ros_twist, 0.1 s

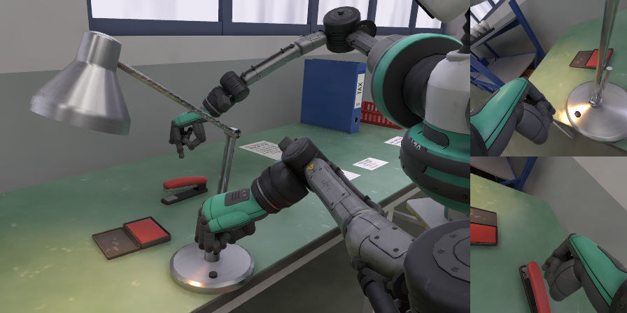R 573 -361 140, 16 0 -99, 99 1 16, 0, tips 21 44 80, 17 48 125, 6 43 74, -10 40 66, -22 39 60. L 455 43 107, 15 -20 -97, -99 0 -16, 0, tips 21 -44 80, 17 -47 124, 6 -43 75, -10 -41 66, -22 -39 60. Camera 421 625 461, 1 -95 -31, -100 -2 2

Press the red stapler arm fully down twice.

finished: true
